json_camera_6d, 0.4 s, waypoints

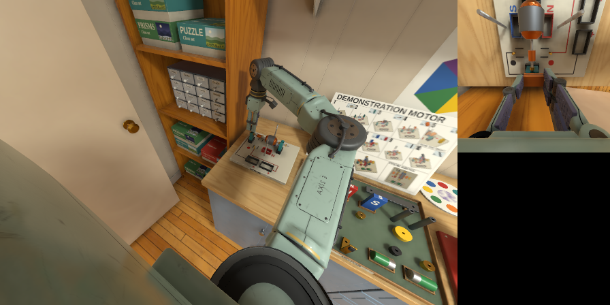R 118 -132 730, -1 70 72, -52 61 -60, 36. Base. Camera 560, 0 -69 -72
{"arm": {"position": [0.118, -0.132, 0.730], "rotation": [0.852, 0.379, -0.361, -0.523, 0.608, -0.597], "gripper": 0.036}, "base": [0.000, 0.000, 0.000]}

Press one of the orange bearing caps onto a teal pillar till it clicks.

{"arm": {"position": [0.118, -0.126, 0.741], "rotation": [0.853, 0.380, -0.358, -0.522, 0.613, -0.593], "gripper": 0.026}, "base": [0.000, 0.000, 0.000]}
